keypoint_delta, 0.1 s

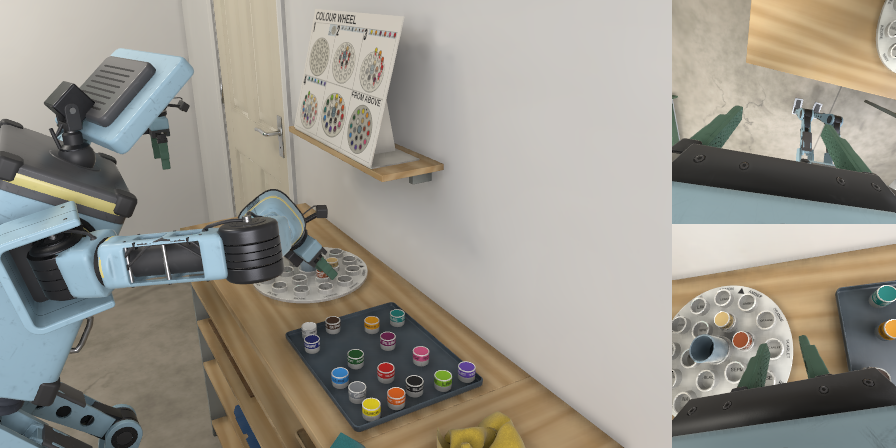R -47 636 1244, 50 80 32, 55 -1 -84, 42. L -494 454 1579, 0 100 0, 44 0 -90, 110. Base. Camera 717, -1 39 92, 100 4 0

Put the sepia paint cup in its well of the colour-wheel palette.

R504499455506501496501501493 L500500500 B500500500
